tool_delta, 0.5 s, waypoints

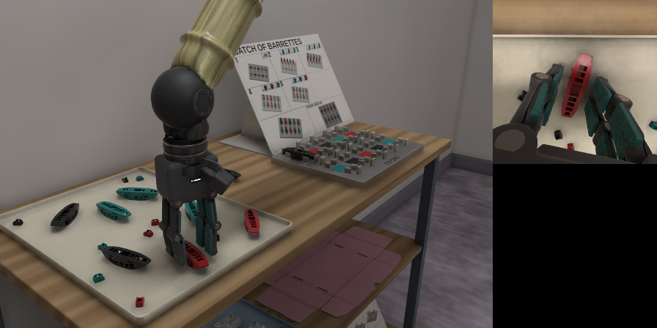R -90 376 644, 0 100 1, -84 0 -54, 40. Base. Camera 411, 0 35 93, 100 1 0

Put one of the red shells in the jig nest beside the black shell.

R501500500500500500460 B500500500
